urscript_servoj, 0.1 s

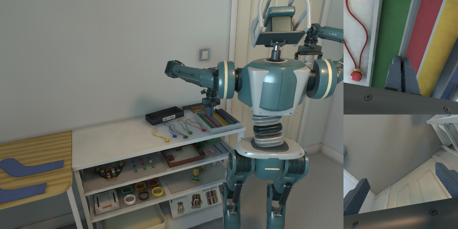R joints 138 58 -116 109 -62 98 -133, 391 -280 376, 0 0 -100, 0 100 0, 110. L joints 95 57 -124 115 -104 62 87, 394 264 64, 5 2 -100, 42 -91 0, 3. Torso joints 433. Base. Camera -1119 322 779, 90 12 -42, 11 -99 -4
servoj([2.4142, 1.0179, -2.0310, 1.9026, -1.0877, 1.7030, -2.3249]) # right
rq_move(0) # right
servoj([1.6659, 0.9900, -2.1632, 2.0099, -1.8172, 1.0782, 1.5111]) # left
rq_move(247) # left
set_torso([0.433])
set_base([0.000, 0.000, 0.0000])

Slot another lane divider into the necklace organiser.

servoj([1.6447, 0.9838, -2.1677, 2.0027, -1.8316, 1.0632, 1.5186]) # left
rq_move(254) # left
